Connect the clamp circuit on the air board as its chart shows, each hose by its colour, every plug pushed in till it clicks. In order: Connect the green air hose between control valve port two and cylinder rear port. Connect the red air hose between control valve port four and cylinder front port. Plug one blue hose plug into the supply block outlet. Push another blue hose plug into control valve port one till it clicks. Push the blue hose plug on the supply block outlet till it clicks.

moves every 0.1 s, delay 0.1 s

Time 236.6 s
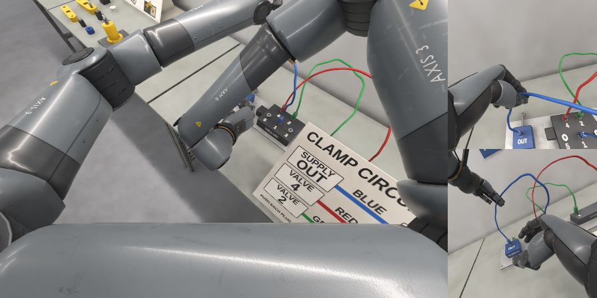C562 R509605343478548585597500526042t516518624i526576625m506576625r487540567e543517309 L542587384530594484449502414000t516457624i524449625m506454624r486457557e446554311 E500562

L501500501t501500497i500496499m500489501r500502506
Lt501513500i501491499m500483501r500501506
Lt500517501i501487500r500501506
Li501488500m500489500r500501505
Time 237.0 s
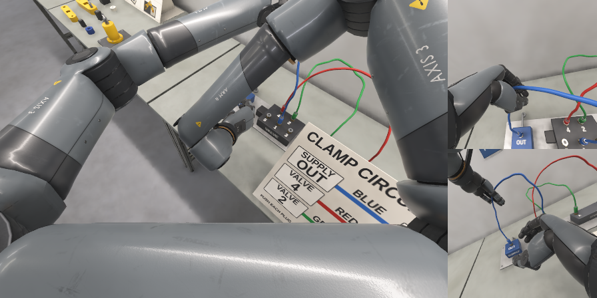C562 R509605343478548585597500526042t516518624i526576625m506576625r487540567e543517309 L543587385531594485453502412004t517462623i524443624m506441625r487459562e448554311 E500562

hold
Lt500502500r500500502
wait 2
Lt500503500i500498500m500498500
Lt500508500i501492500m500492500
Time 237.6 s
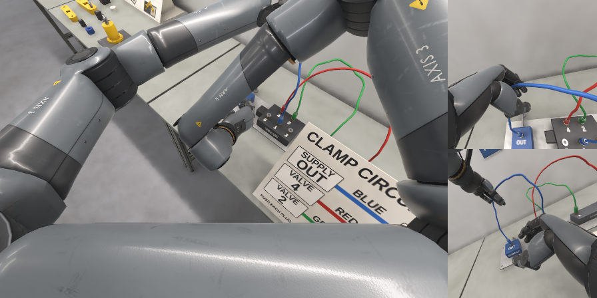C562 R509605343478548585597500526042t516518624i526576625m506576625r487540567e543517309 L543587385531594485453502412022t517473624i525433624m506434624r487460567e448554311 E500562

Lt500510500i501491500m500490500
hold
hold
Li500499500
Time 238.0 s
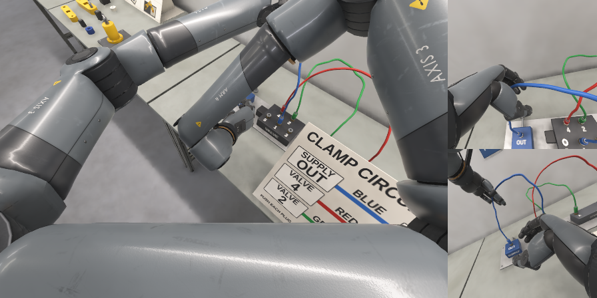C562 R509605343478548585597500526042t516518624i526576625m506576625r487540567e543517309 L543587385531594485453502412041t516482624i526424624m506424624r487460567e447554311 E500562

L500499500t500502500i500498500m500499500
L499495500t500507500i501493500m500493500
L497491501t500502500i500497500m500498500
L495485502t500506500i501494500m500494500
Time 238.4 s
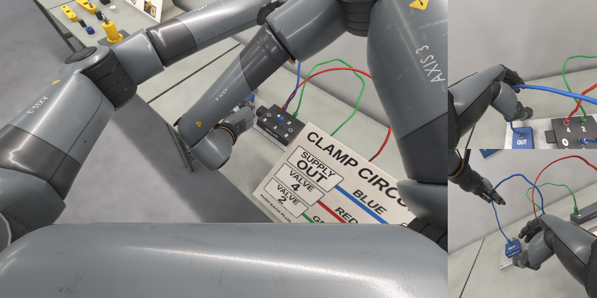C562 R509605343478548585597500526042t516518624i526576625m506576625r487540567e543517309 L542585385531594485453502412051t516487624i527419624m506419624r487460567e447553311 E500562

L494481503t500506500i501494500m500494500
L494482502
L496486502
L498492501
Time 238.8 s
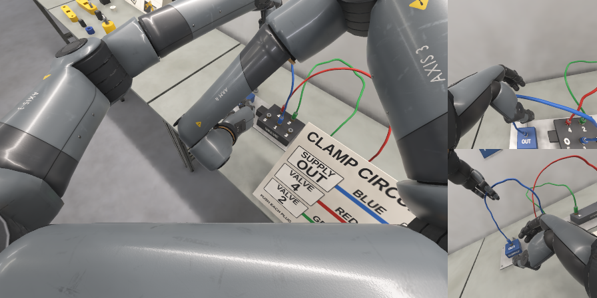C562 R509605343478548585597500526042t516518624i526576625m506576625r487540567e543517309 L540578386531594486453502412062t516492624i527414625m506414624r487460567e446551312 E500562

L499498500500499500500
hold
hold
L498493501
